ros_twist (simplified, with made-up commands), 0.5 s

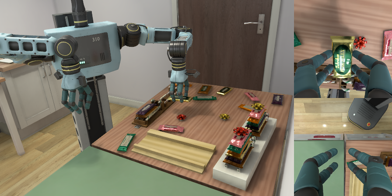R 403 -142 171, 0 0 -100, -51 86 0, 22, tips 18 -19 131, 19 19 131, -19 19 131, -19 -20 131. L 392 303 81, 1 0 -100, 57 -82 0, 40, tips 18 27 130, 19 -29 131, -19 -29 131, -19 27 131. Base. Camera 1232 -274 544, -82 40 -41, 47 88 -8

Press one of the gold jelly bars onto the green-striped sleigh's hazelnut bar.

right_twist: {linear: {x: 0.000, y: -0.001, z: 0.000}, angular: {x: 0.00, y: 0.00, z: 0.00}}
right_gripper: {position: 0.022}
right_thumb: {thumb_x: 0.000, thumb_y: 0.000, thumb_z: 0.000}
right_index: {index_x: 0.000, index_y: 0.000, index_z: 0.000}
right_middle: {middle_x: 0.000, middle_y: 0.000, middle_z: 0.000}
right_ring: {ring_x: 0.000, ring_y: 0.000, ring_z: 0.000}
left_twist: {linear: {x: -0.041, y: -0.140, z: 0.038}, angular: {x: 0.01, y: 0.00, z: -1.66}}
left_gripper: {position: 0.025}
left_thumb: {thumb_x: 0.000, thumb_y: 0.000, thumb_z: 0.000}
left_index: {index_x: 0.000, index_y: 0.000, index_z: 0.000}
left_middle: {middle_x: 0.000, middle_y: 0.000, middle_z: 0.000}
left_ring: {ring_x: 0.000, ring_y: 0.000, ring_z: 0.000}
cmd_vel: {linear: {x: 0.000, y: 0.000}, angular: {z: 0.000}}
